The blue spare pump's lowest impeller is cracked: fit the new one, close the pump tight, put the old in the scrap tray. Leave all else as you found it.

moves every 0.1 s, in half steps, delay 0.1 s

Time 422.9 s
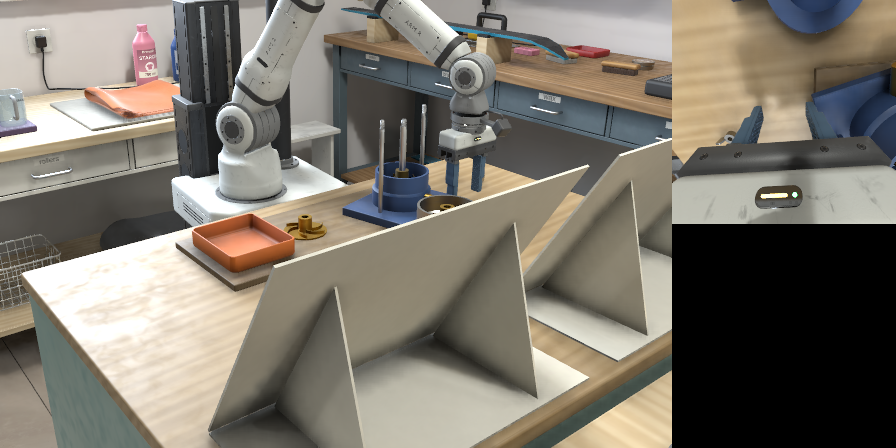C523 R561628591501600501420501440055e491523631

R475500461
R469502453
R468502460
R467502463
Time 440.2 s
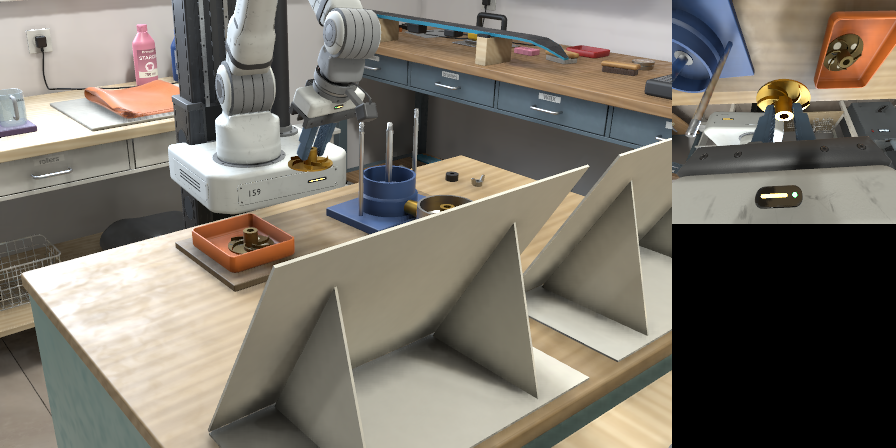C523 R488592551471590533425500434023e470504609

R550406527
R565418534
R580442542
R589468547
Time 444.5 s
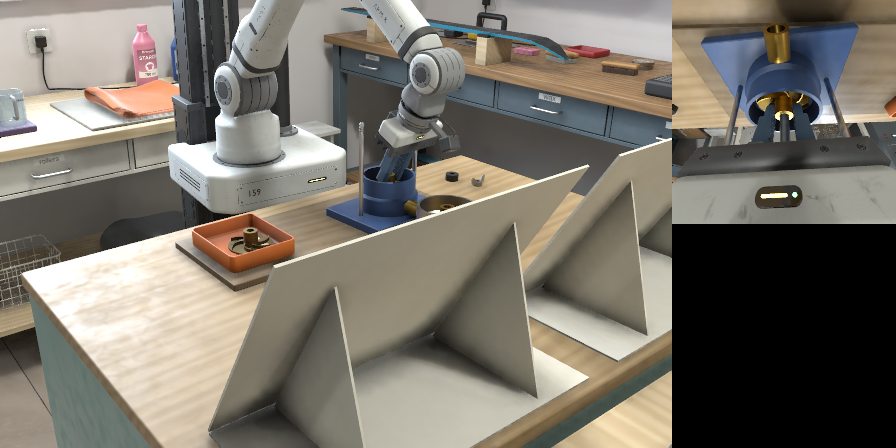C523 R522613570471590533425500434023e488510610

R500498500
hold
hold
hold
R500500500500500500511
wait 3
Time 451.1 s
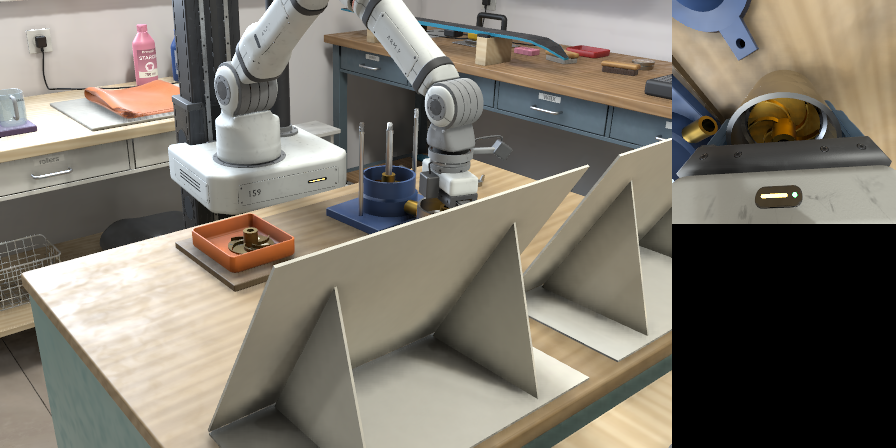C523 R543627531500600500530500405098e494523597

R494388510
R492386515
R486388522
R483398530
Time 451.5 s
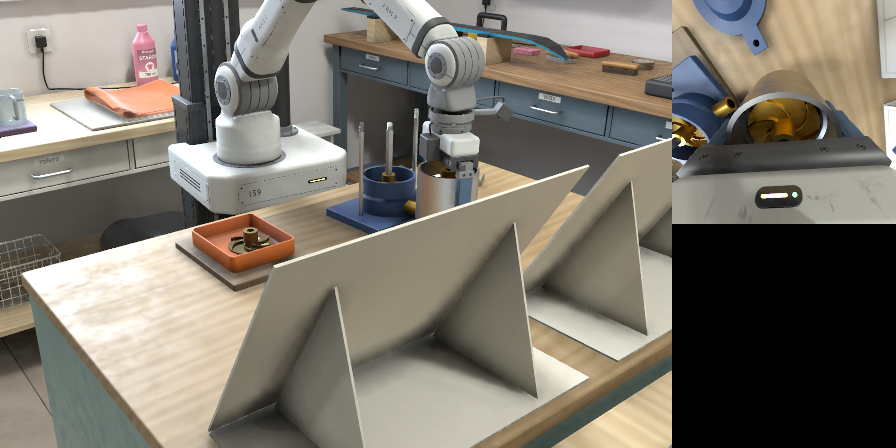C523 R543609533500600500530500405098e490516602

R477404540500498500500
R474408548
R468416555
R465422561
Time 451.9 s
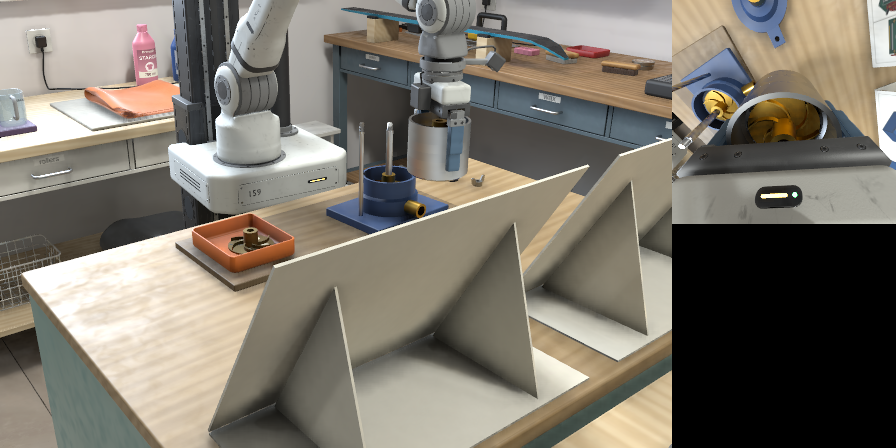C523 R538589541500600500531500405098e482505614

R462432569
R458440575500498500500
R456454581
R455466579500498500500
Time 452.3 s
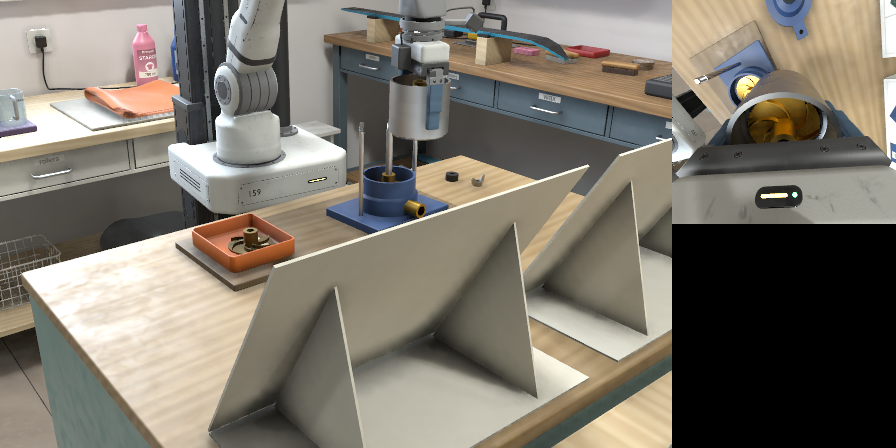C523 R530578555500600500532500405098e472497628

R459484573
R465498561
R480508536
R492506515
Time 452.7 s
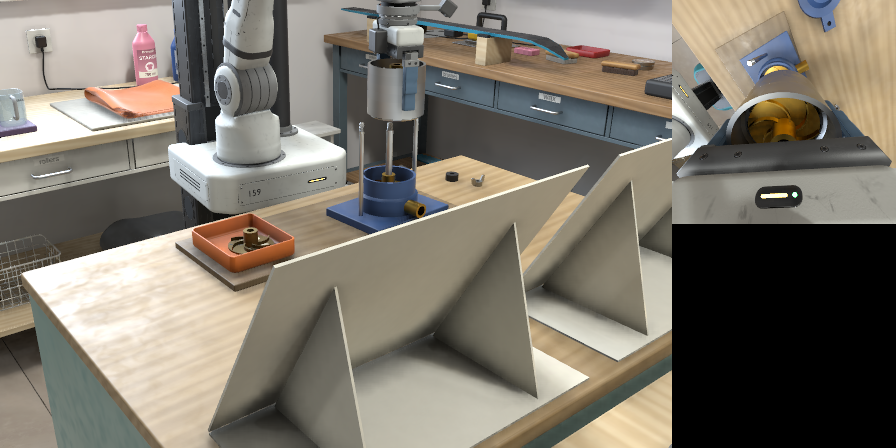C523 R523577568500600500532500405098e466493636

R500500500
hold
hold
R499490503
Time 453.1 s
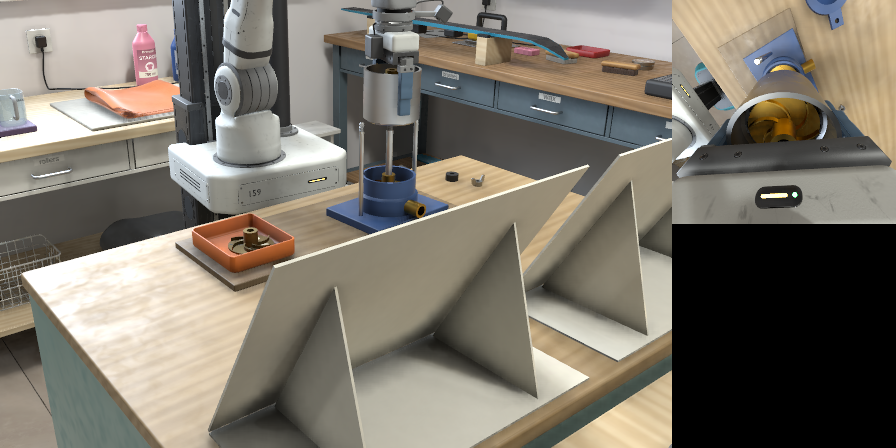C523 R522579569500600500532500405098e465493637

hold
hold
hold
R498490501
hold
R496490502
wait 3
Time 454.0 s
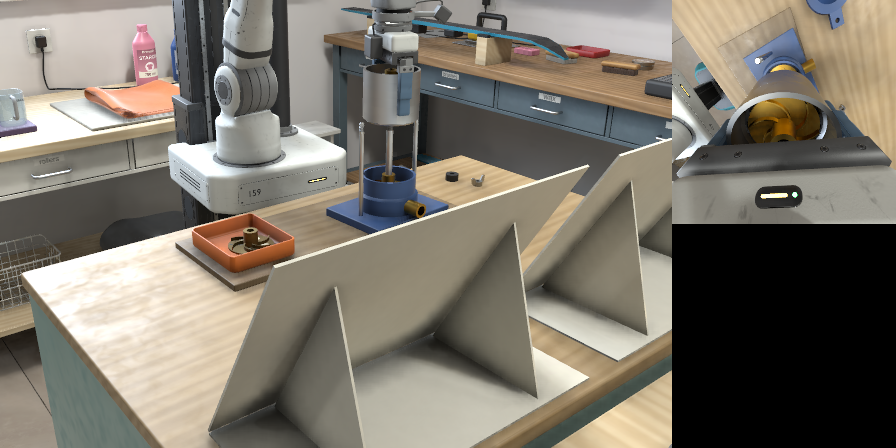C523 R522579569500600500532500405098e465493637

hold
R499494503
R499498503
R498502501
R498502501
R498502501
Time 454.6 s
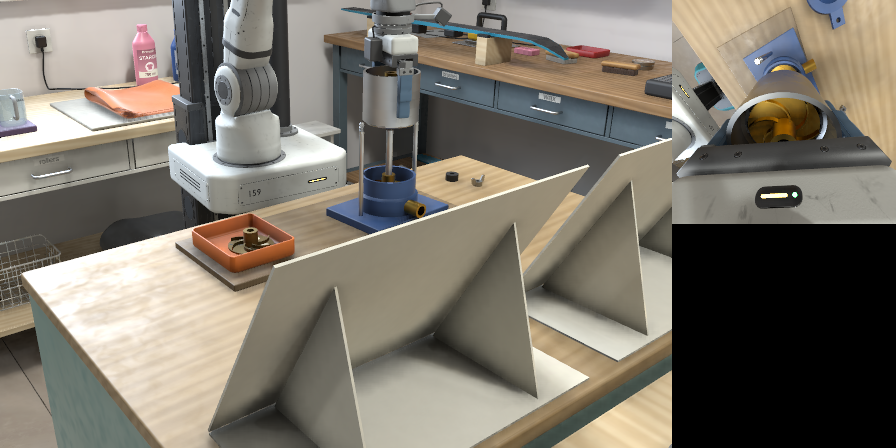C523 R522581569500600500532500405098e465493637

R499500503
R499500503
R499502503
R498502501
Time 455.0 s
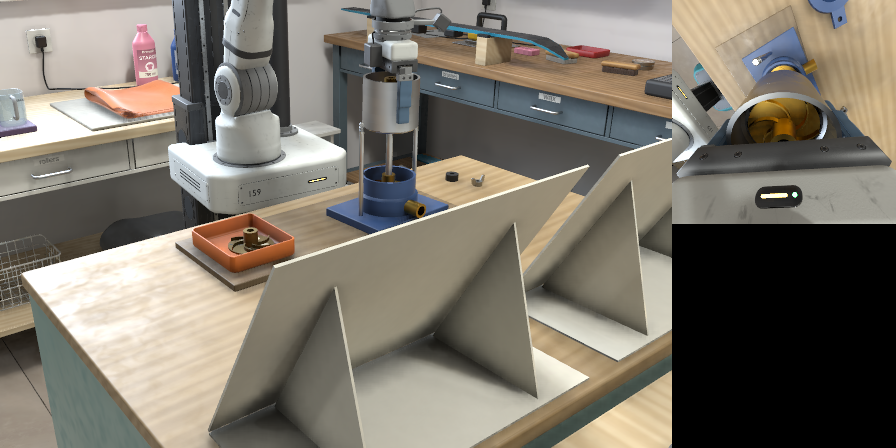C523 R522583569500600500532500405098e466493636

R498502501
R498500501
R499502503
R499500503
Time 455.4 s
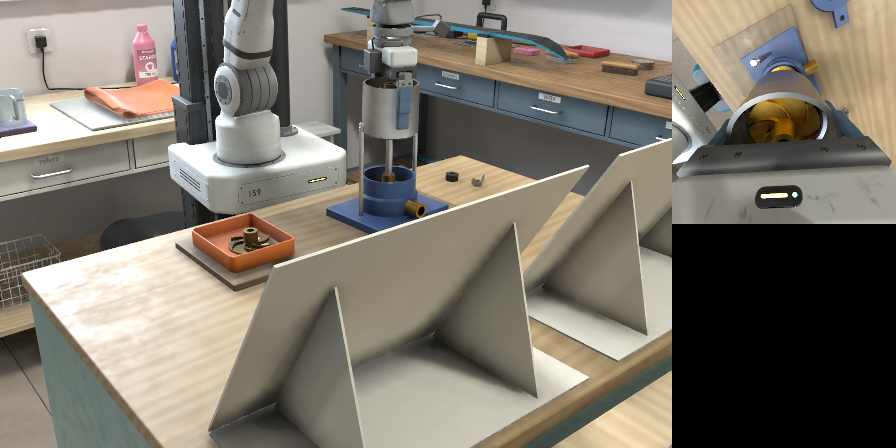C523 R522586569500600500532500405098e466493636

R498502501
R498500501
R498502501
R499500503
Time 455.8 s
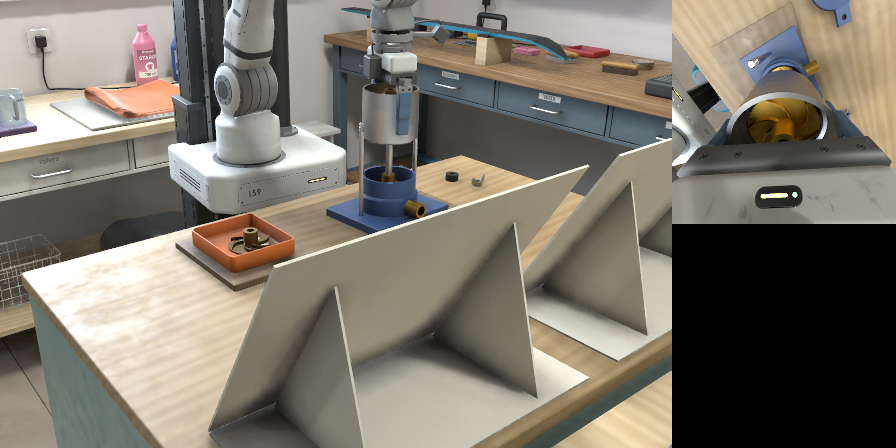C523 R522588569500600500532500405098e467493635

R499502503
R499500503
R498502501
R500500500
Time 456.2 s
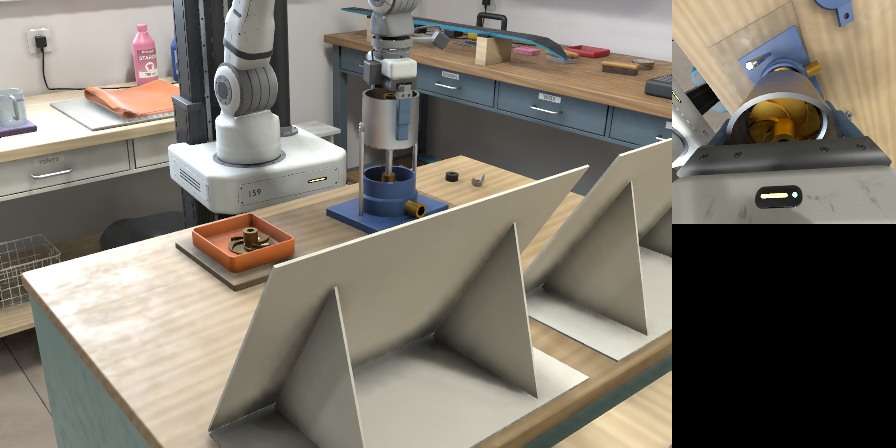C523 R522590569500600500532500405098e467494634

R500502500
R499502503
R499502503
R498500501
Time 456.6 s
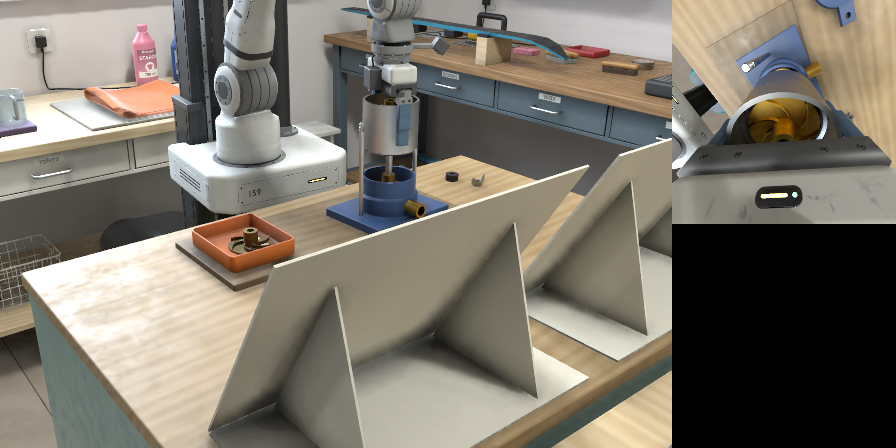C523 R522593569500600500532500405098e468494633

R498500501
R498502501
R499502503
R499500503
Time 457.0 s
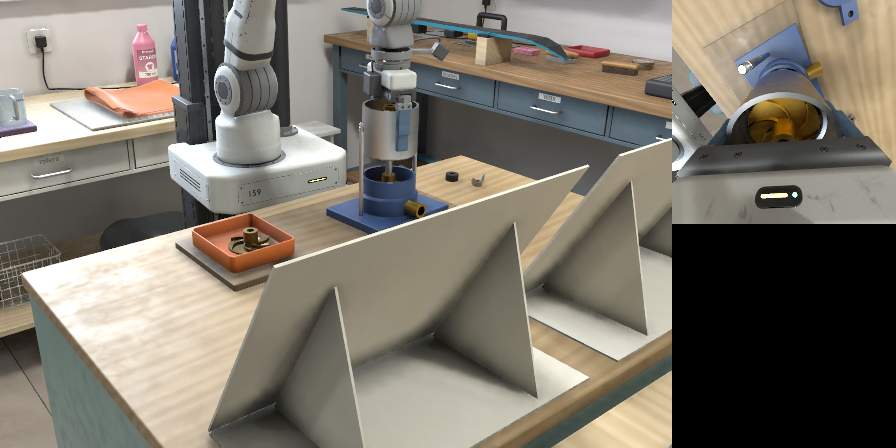C523 R522596569500600500532500405098e469494632

R499500503
R498500501
R498502501
R498502501
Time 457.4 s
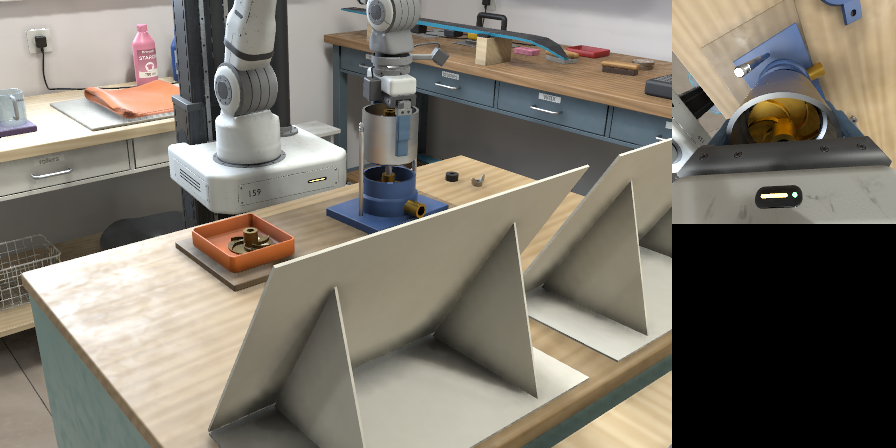C523 R522598569500600500532500405098e469495632

R499502503
R499502503
R499502503
R498500501
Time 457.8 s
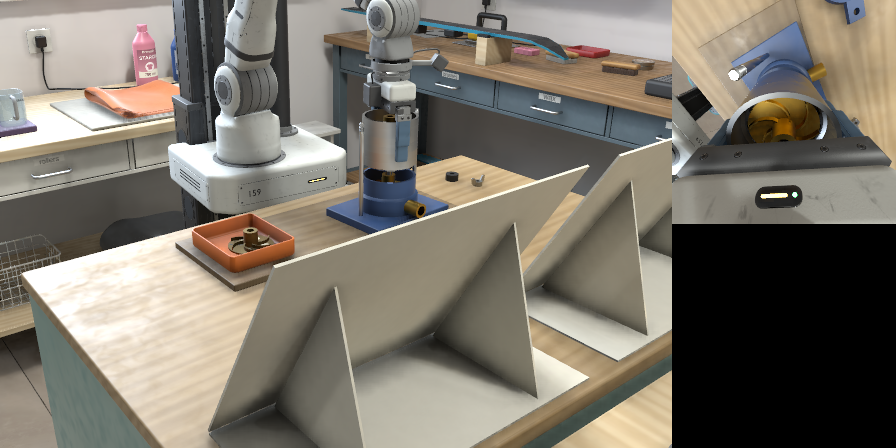C523 R522600569500600500532500405098e470495631

R498500501
R498500501
R499500503
R499496503
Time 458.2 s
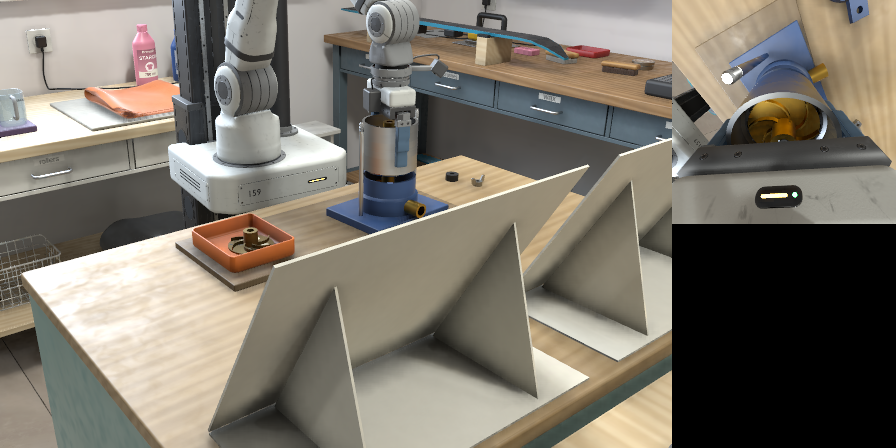C523 R522603569500600500532500405098e471496630

hold
R498490501
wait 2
R500492500
R500496500
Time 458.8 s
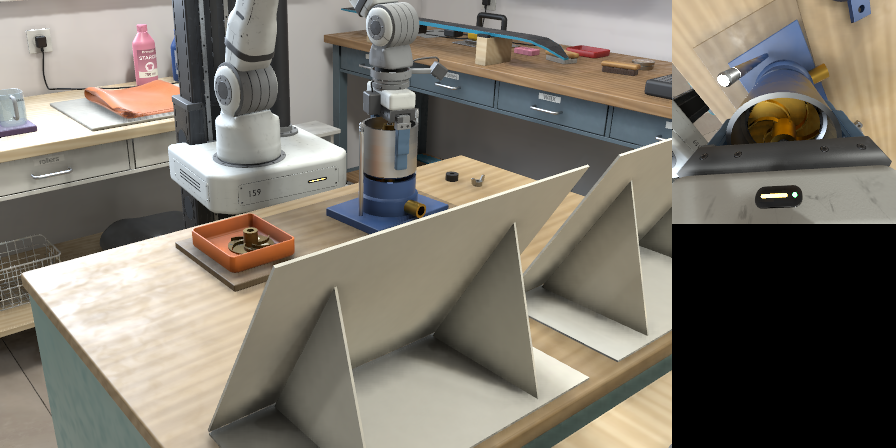C523 R522603569500600500532500405098e471496630

R500502500
R498504501
R498506501
R499504503
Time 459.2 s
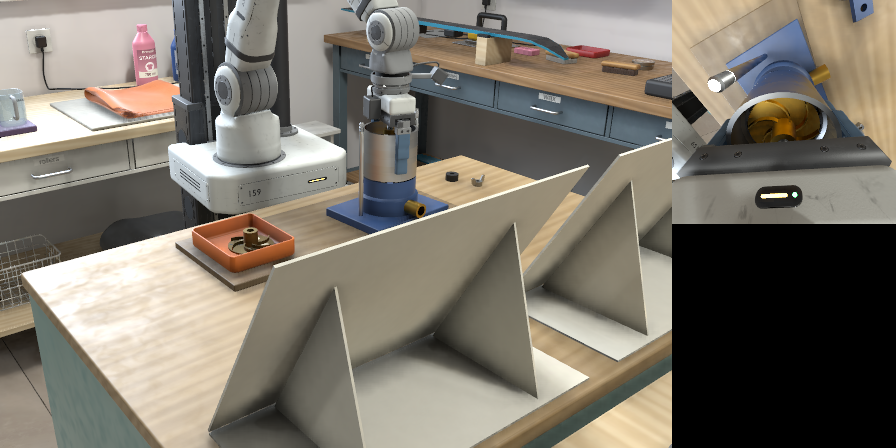C523 R522606569500600500532500405098e472496629

hold
hold
hold
R500490500
hold
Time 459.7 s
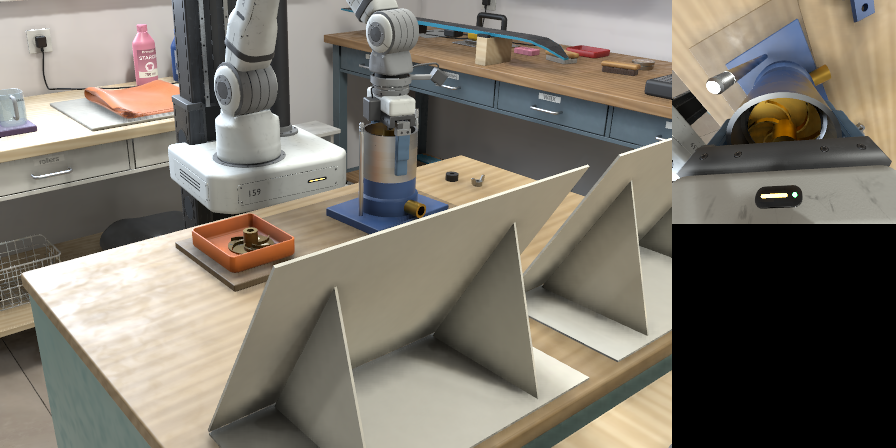C523 R522606569500600500532500405098e472496629

hold
hold
R498490501
hold
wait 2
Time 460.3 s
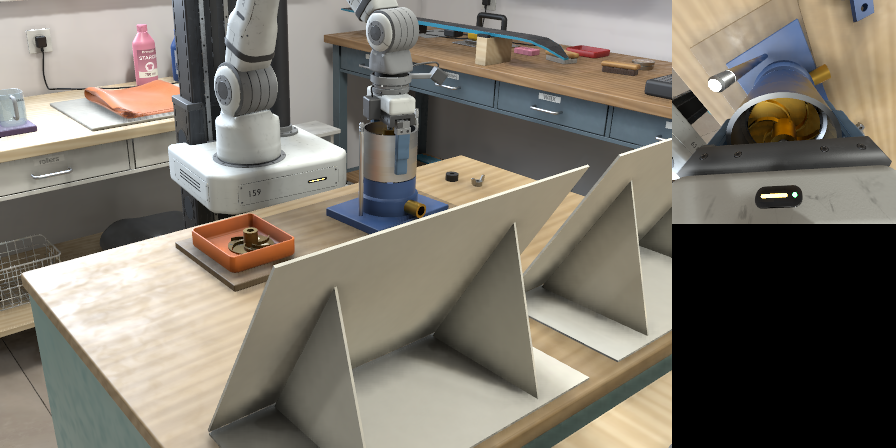C523 R522605569500600500532500405098e472496629

hold
hold
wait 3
R498498501500500500512
hold
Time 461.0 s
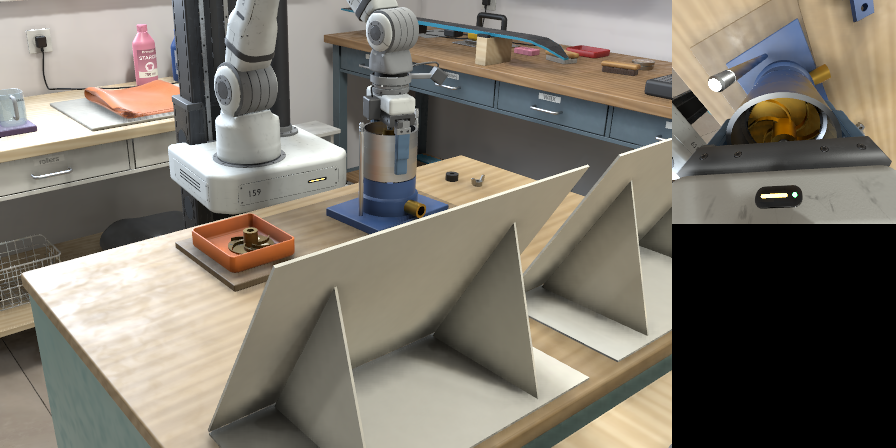C523 R522605569500600500532500405098e472496629

R499498503
hold
R500498500
R500484500
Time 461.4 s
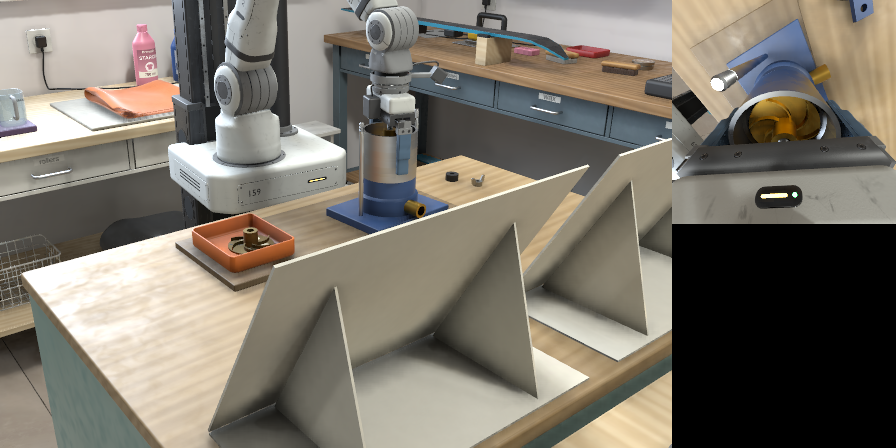C523 R522605569500600500532500405110e472496629

R500464500
R500436500
R500420500
R500420500
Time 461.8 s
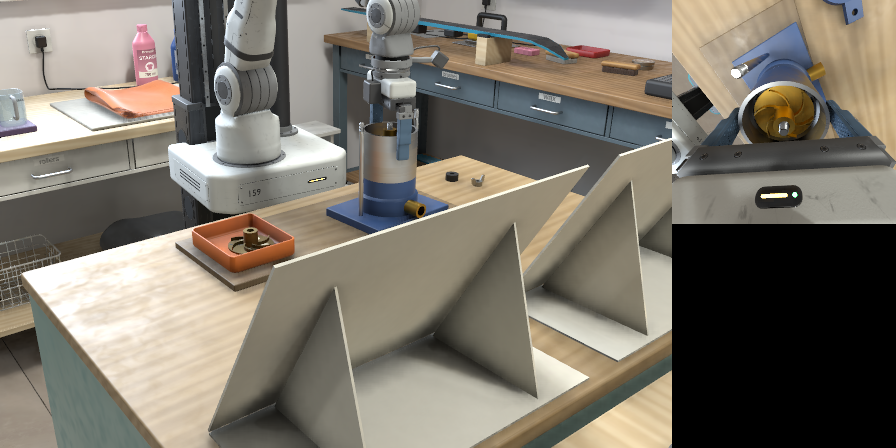C523 R522596569500600500532500405110e470495631

R500438500
R500466500
hold
hold
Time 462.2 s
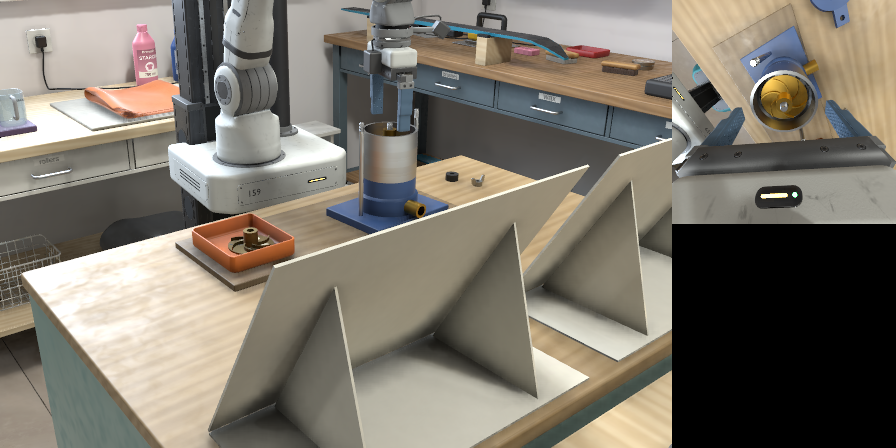C523 R522586569500600500532500405110e466493636

hold
hold
hold
R502500499
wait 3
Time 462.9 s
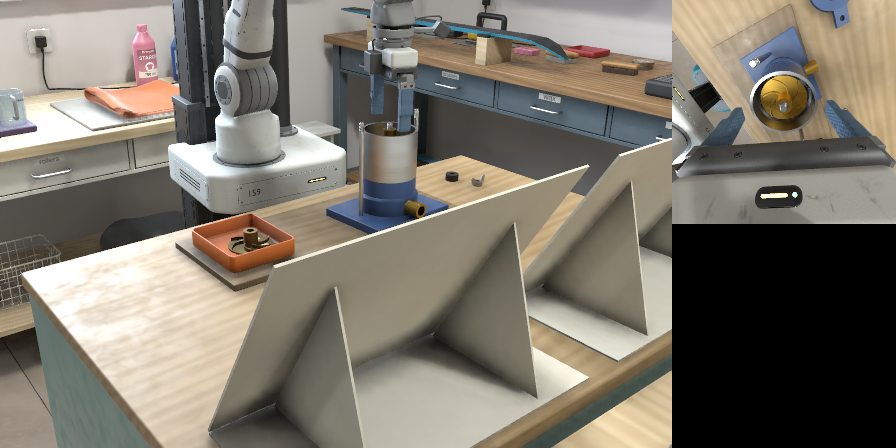C523 R522586569500600500532500405110e467493635

R509484514500498500460
R521470530500498500460
R538466557500500500460
R553478579500500500460
R563492590500500500460
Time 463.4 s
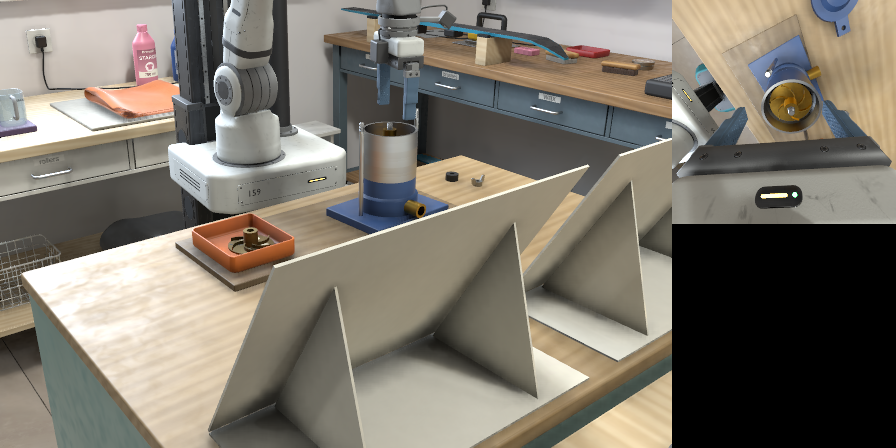C523 R527581577500600500533500405093e466492640

R564504593500500500460
R562514592502500499460
R561524591502500499467
R559536587
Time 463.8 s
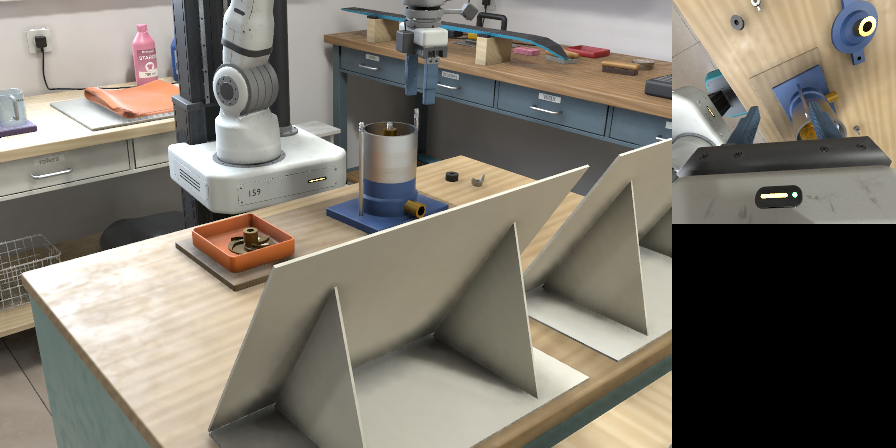C523 R539582593500600500533500406061e467492644

R558546585
R556556580
R550566573
R543580563
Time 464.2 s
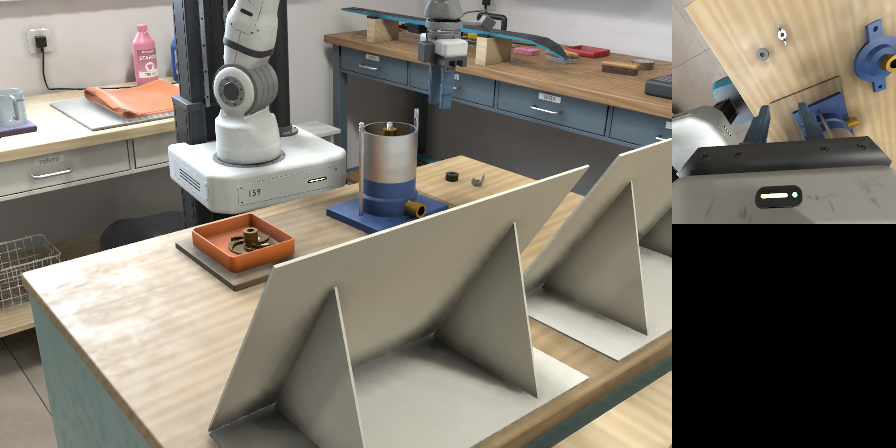C523 R552592612500600500533500405037e476494645

R536590554
R529598542
R521600530
R510588517
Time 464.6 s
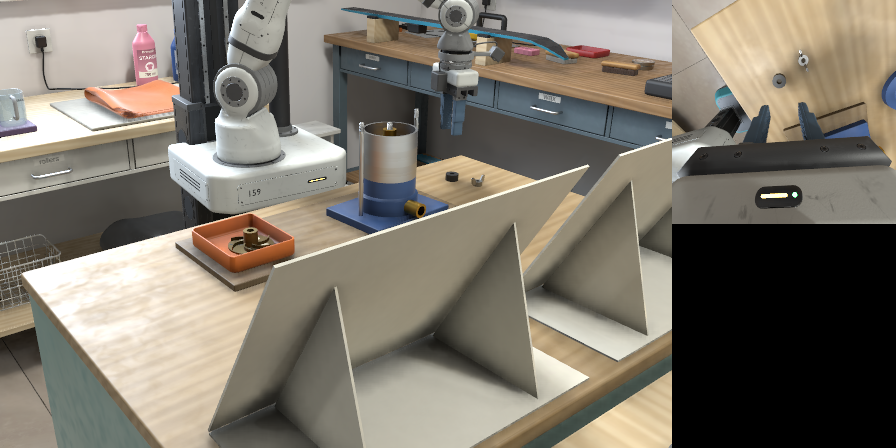C523 R559610623500600500533500405037e489498644

R504568509
R501536502
hold
hold
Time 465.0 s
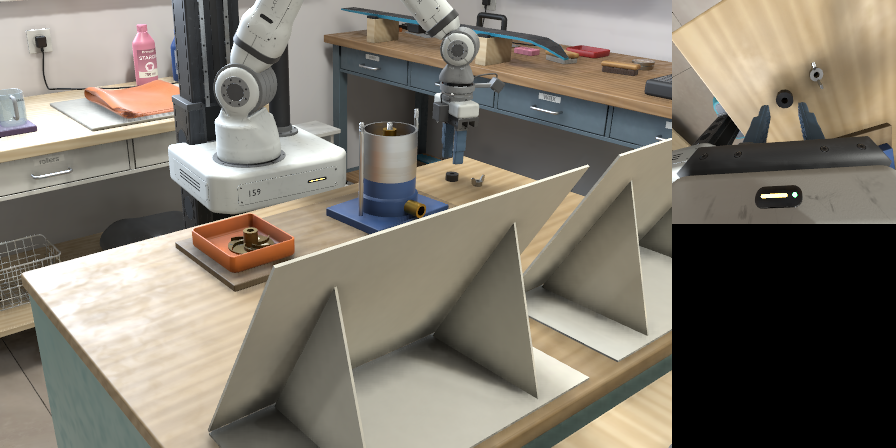C523 R560622624500600500533500405037e494501643

hold
R500500500
R500512500
R500536500
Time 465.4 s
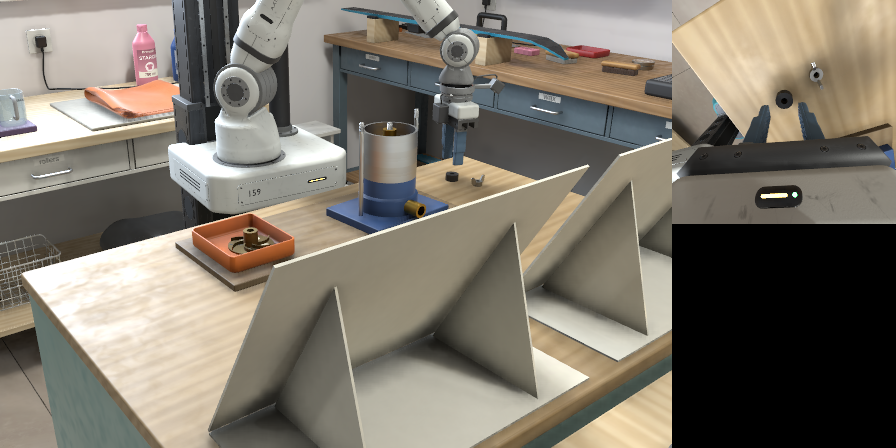C523 R560623624500600500533500405037e494501643

R502548499
R502544499
R500528500
hold
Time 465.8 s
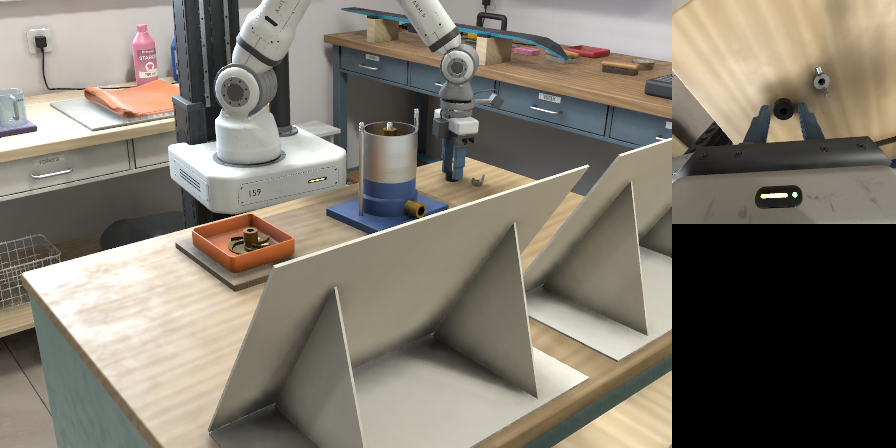C523 R560631624500600500533500405037e499504642

hold
hold
R500498500498500501477
hold
hold
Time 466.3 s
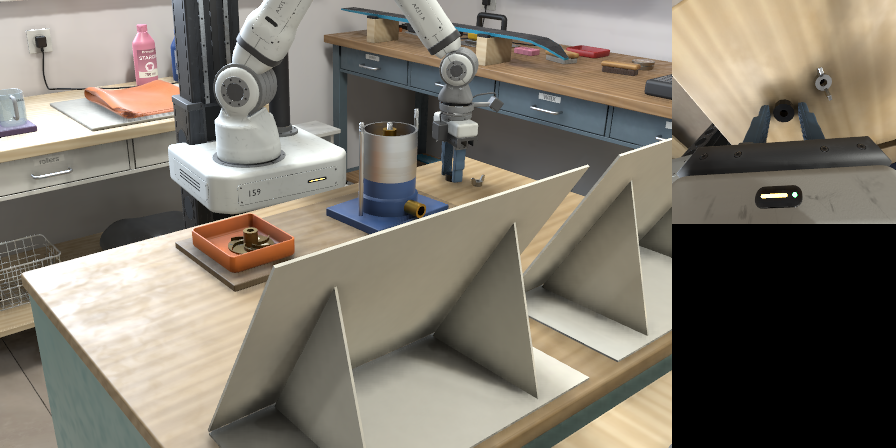C523 R560632624500600500533500405037e500505642

hold
hold
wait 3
R500488500
R500474500
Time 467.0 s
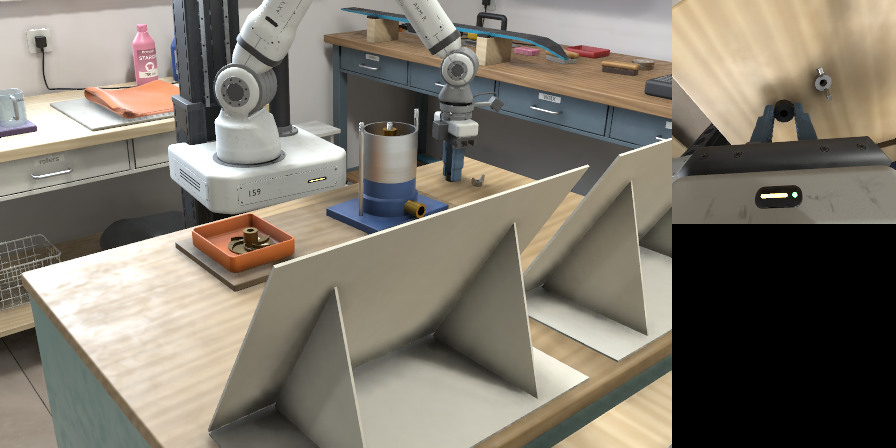C523 R560632624500600500533500405026e500505642

R496450497
R495430494
R487410482
R479402470
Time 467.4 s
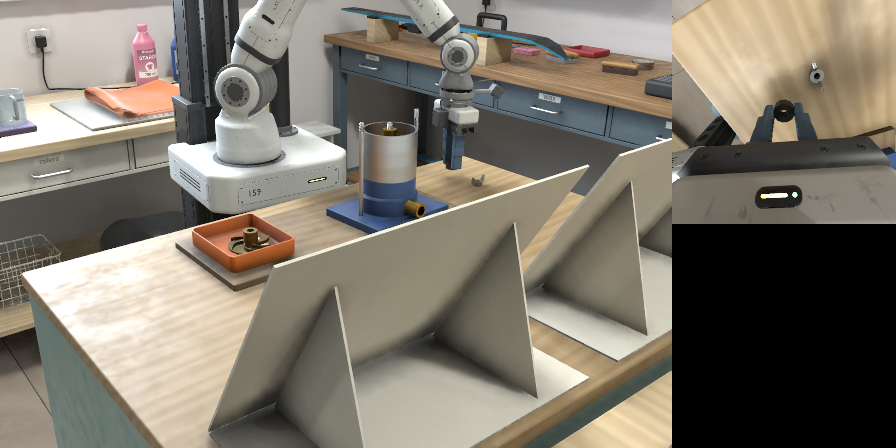C523 R560623624500600500533500405026e494501643

R470402456500498500500
R465408450
R461414441500498500500
R456420435500498500500
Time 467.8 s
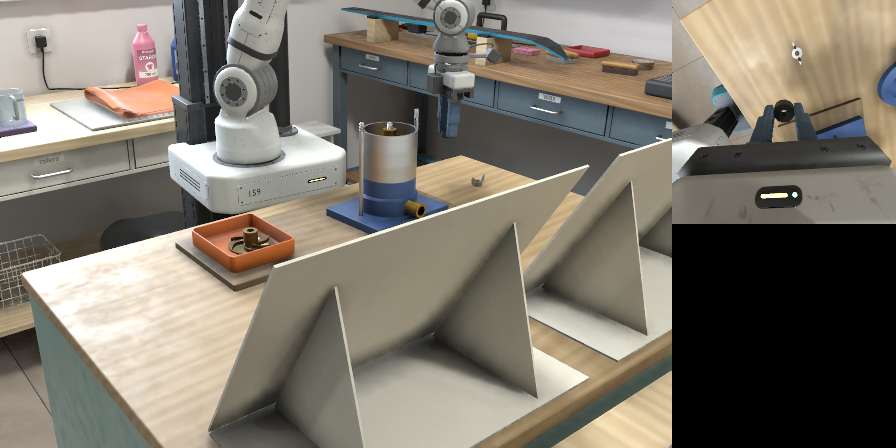C523 R554603616500600500534500406026e481495644

R450428428501496502500
R449434425
R447440421500498500500
R443444418498498501500
